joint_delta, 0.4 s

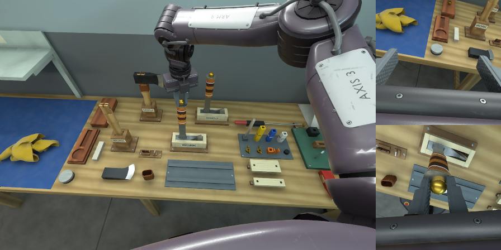R joints 109 11 -120 66 -73 27 -44, 592 -96 303, 0 0 -100, 14 -99 0, 22. L joints 36 128 -115 110 52 35 -88, 265 542 304, 88 -24 -42, -22 -97 10, 110. Torso joints 816. Base. Head -13 52. Camera 128 -13 760, 60 -14 -79, -22 -97 0

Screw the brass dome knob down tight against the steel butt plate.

R501500501498497501977495 L499502501501500501500500 T499 B500500500
